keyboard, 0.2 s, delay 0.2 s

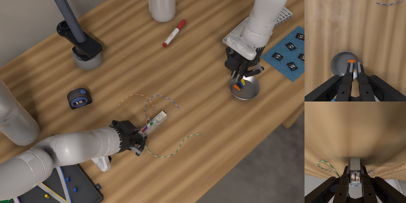R -99 919 381, 45 78 42, -69 0 73, 19. L 212 872 560, -15 98 -14, -68 0 73, 8. Camera 948, -6 88 47, 100 6 0

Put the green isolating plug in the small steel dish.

R> x19 L> a39 r4 s21 k1 j1
